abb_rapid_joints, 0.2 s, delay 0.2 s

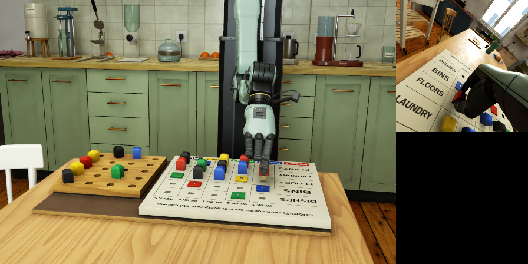R joints -15 8 104 -7 -75 12, 614 140 77, 1 1 -100, 100 6 1, 9, tips 19 36 148, 21 75 150, 8 54 76, -14 51 67. Torso joints 648. Camera 1775 248 463, -94 -23 -25, -24 97 1
MoveAbsJ [-15.2,7.9,103.6,-7.3,-74.5,11.6], vmax, fine, tool0;
g_MoveTo 9.0;
Set_thumb [19.2,36.3,147.9];
Set_index [20.9,75.1,149.6];
Set_middle [8.3,53.8,75.8];
Set_ring [-14.3,51.3,67.3];
Set_torso [648.2];

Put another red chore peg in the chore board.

MoveAbsJ [-14.8,7.3,102.8,-6.4,-72.7,11.2], vmax, fine, tool0;
g_MoveTo 0.0;
Set_thumb [20.3,50.1,144.3];
Set_index [22.6,62.2,145.6];
Set_middle [8.2,53.5,76.1];
Set_ring [-14.3,51.3,67.2];
